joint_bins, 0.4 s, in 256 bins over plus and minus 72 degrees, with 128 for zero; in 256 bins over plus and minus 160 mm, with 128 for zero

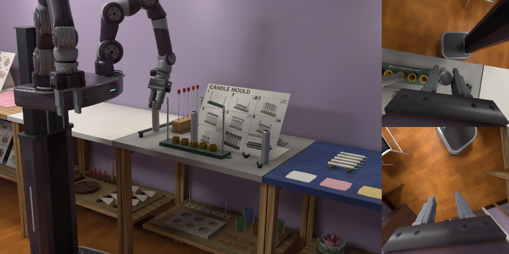R joints 40 22 -13 133 0 38 -15, 299 -389 315, 0 0 -100, 42 91 0, 47. L joints 44 6 50 112 25 34 13, 230 280 189, -7 -39 -92, -98 18 0, 32. Torso joints 811. Base. Camera 1227 -1514 649, -40 88 -26, 91 42 1

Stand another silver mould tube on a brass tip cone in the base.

128 128 128 128 128 128 128 127 119 143 117 110 132 139 150 0 128 128 128 128
